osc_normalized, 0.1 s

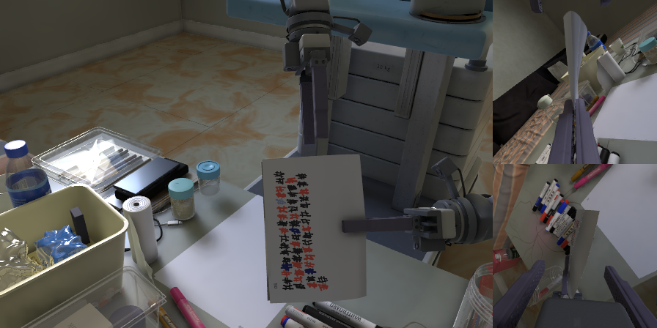R 646 118 253, 44 36 -82, -63 -52 -57, 80. L 683 205 145, 64 -77 0, -63 -52 -58, 2. Camera 1172 375 561, -69 -50 -53, -59 81 0

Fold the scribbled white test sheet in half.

[0.037, 0.029, -0.064, 0.000, 0.000, 0.000, -1.00, 0.000, 0.000, 0.000, 0.000, 0.000, 0.000, 0.96]
